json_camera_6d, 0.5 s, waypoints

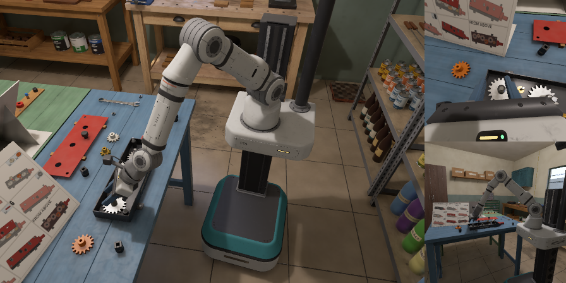R -346 180 996, -69 58 44, -12 -69 72, 42. Base. Camera 898, 1 -73 -68
{"arm": {"position": [-0.346, 0.180, 0.996], "rotation": [-0.713, -0.444, -0.542, -0.120, -0.685, 0.719], "gripper": 0.042}, "base": [0.000, 0.000, 0.000]}

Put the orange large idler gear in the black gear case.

{"arm": {"position": [-0.385, 0.257, 0.901], "rotation": [-0.712, -0.392, -0.583, -0.208, -0.675, 0.708], "gripper": 0.043}, "base": [0.000, 0.000, 0.000]}
